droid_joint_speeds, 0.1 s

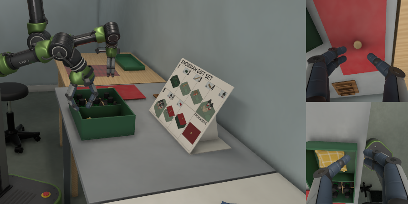R joints -9 -2 114 22 -78 147, 485 -113 152, 0 0 -100, -71 -70 0, 30, tips 0 -24 146, 12 23 146, -12 23 147. L joints 21 -3 110 -41 -102 -102, 389 415 123, 0 -1 -100, -34 94 -1, 46, tips 0 32 145, 12 -31 146, -12 -31 146. Torso joints 697. Base. Camera 996 -1148 636, -21 91 -37, 96 26 8

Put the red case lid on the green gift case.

[0.00, 0.00, 0.00, 0.00, 0.00, 0.00, 0.76, 0.000, 0.000, 0.000, 0.000, 0.000, 0.000, 0.000, 0.000, 0.000, 0.00, 0.00, 0.00, 0.00, 0.00, 0.00, 0.63, 0.000, 0.000, 0.000, 0.000, 0.000, 0.000, 0.000, 0.000, 0.000, 0.000, 0.000, 0.000, 0.00]
